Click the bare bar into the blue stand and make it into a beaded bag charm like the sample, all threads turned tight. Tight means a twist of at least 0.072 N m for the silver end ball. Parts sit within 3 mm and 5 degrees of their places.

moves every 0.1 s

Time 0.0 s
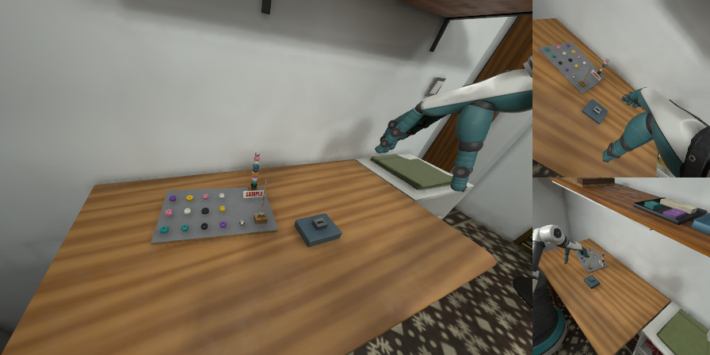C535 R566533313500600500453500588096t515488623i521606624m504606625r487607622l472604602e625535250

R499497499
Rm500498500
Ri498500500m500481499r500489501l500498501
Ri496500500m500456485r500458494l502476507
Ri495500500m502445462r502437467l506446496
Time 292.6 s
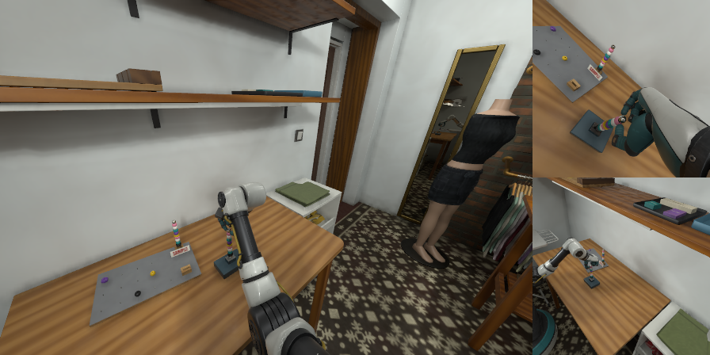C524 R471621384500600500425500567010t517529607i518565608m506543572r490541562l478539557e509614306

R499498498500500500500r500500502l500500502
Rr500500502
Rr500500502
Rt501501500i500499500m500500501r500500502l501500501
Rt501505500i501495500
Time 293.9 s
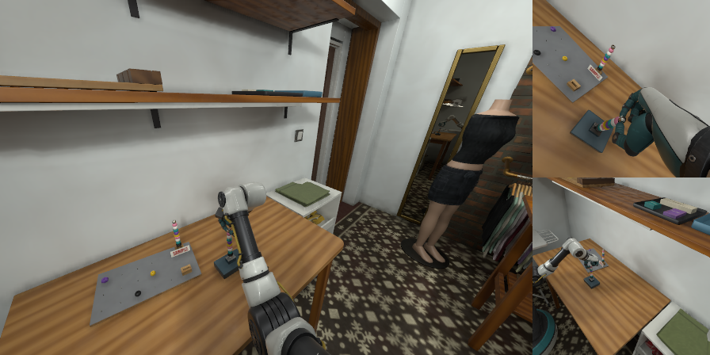C524 R471621385500600500426500568003t518533606i519558608m506543572r490541563l479539557e509614306

R500499498500525500500t501508496i501491496m500500497r500500497l501501498
R500499498500535500500m500500497l501501498
R500499497500539500500t502510495i501490495m500500497r500500497l501501498
R500499498500540499500i501489494m500500497r500500497l500500498
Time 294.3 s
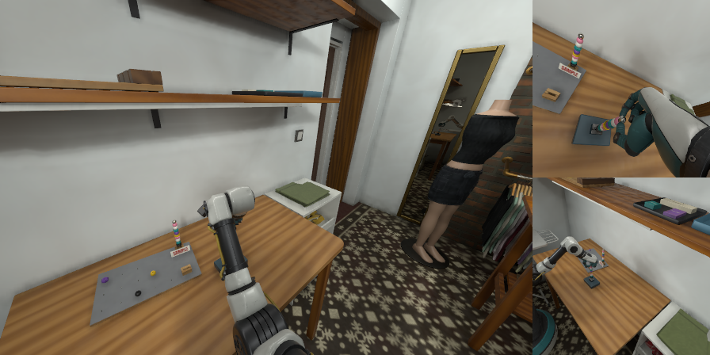C524 R471621384499600499467500594002t516533606i520558608m506543568r490541560l479540554e503615301

R500499498500540499500t503511495m500500497l500500498
R500499498500540499500m500500497r500501497l500500498
R500499497501540499500m500500497l500501498
R499499497501530499500m500501498
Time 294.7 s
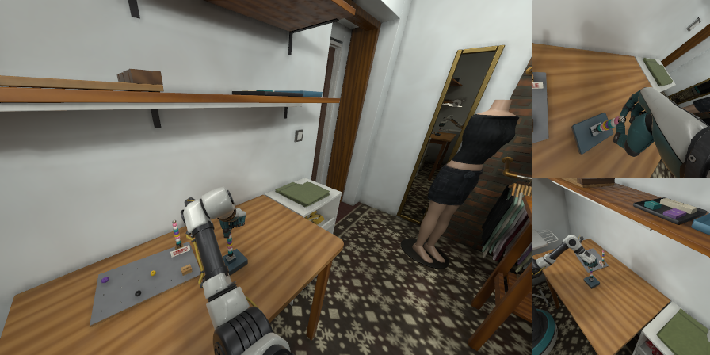C524 R471621384500600500521500598002t516533607i518557607m506543564r490541557l479541552e495612297

R499499498500515499500
Rt504511494m500501499r499501499l500501499
hold
hold
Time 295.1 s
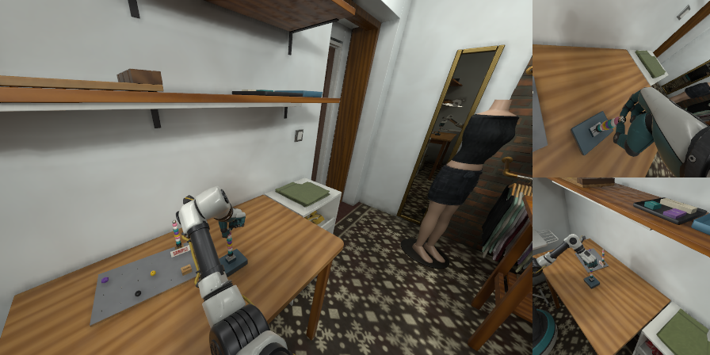C524 R471621384500600500528500596003t516533607i518557607m506545563r490542556l478542551e493611297

hold
R500499499500499500500t502506497i501495498
R500499499500495500500t499500500i500499500
R500500499500478500500t500498500i500502500
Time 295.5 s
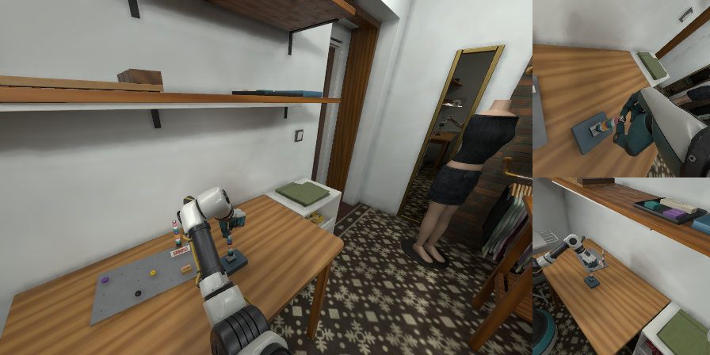C524 R471621384500600499522501598004t516533607i518558608m506545563r490542556l478542551e493611297

R500499499500460500500t500495501i500504499
R500498500501451500500t500495500
R499497500501449501500t500498500i499503500
R499497500500448501500i499503500m500499504r500500503l500500502
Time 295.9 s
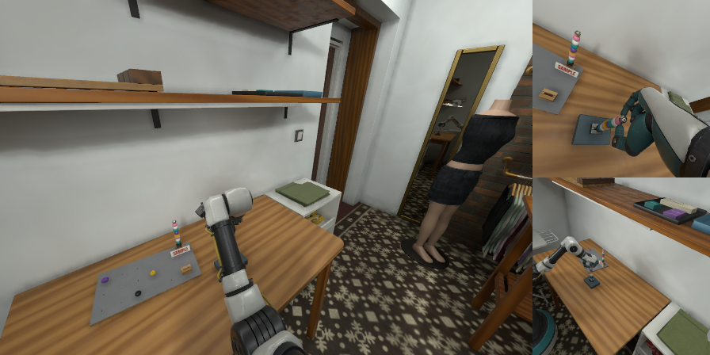C524 R471621384501600500455501589010t516528607i518562607m506544563r490542556l478542551e502616300

R499497500500451501500t501501500m500498507r500499503l501498505
R499497499501468501500i500501500m500498507r500498507l501497505
Rm500500506r500500504l500499504
R499497498m500501505r500500504l500500503
